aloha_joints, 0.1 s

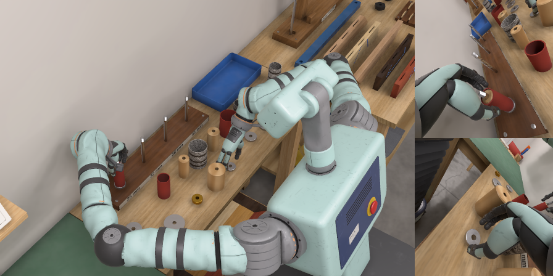R joints 59 72 -50 130 104 -63 -1, 408 -132 29, 0 0 -100, 12 99 0, 42, tips 13 12 104, 18 67 105, 4 67 105. L joints 87 56 -59 81 127 -76 -15, 618 126 106, -1 0 -100, -26 97 0, 41, tips 12 -12 104, 18 -66 105, 3 -67 105. Torso joints 131. Base. Camera -168 884 1350, 38 -58 -72, -82 -57 3
[1.524, 0.976, -1.031, 1.411, 2.219, -1.319, -0.258, 0.51, 0.012, -0.012, 0.104, 0.018, -0.066, 0.105, 0.003, -0.067, 0.105, 1.032, 1.263, -0.877, 2.271, 1.809, -1.097, -0.011, 0.52, 0.013, 0.012, 0.104, 0.018, 0.067, 0.105, 0.004, 0.067, 0.105, 0.131, 0.000, 0.000, 0.000]

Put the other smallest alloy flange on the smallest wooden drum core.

[1.574, 0.991, -1.023, 1.409, 2.263, -1.372, -0.219, 0.52, 0.012, -0.013, 0.105, 0.018, -0.066, 0.105, 0.003, -0.066, 0.105, 1.001, 1.246, -0.889, 2.256, 1.770, -1.080, -0.032, 0.52, 0.013, 0.014, 0.104, 0.018, 0.065, 0.105, 0.004, 0.066, 0.105, 0.131, 0.000, 0.000, 0.000]
